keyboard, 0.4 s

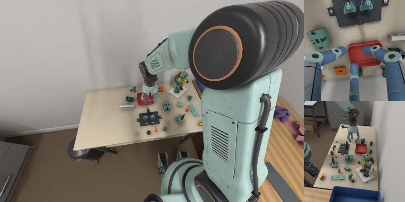R -10 564 374, 1 100 0, -86 0 51, 37, tips 0 -26 147, 23 13 146, -22 13 146. Base. Camera 705, 0 85 53, 100 0 0

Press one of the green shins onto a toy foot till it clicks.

> a14 f28 w88 i2 e8
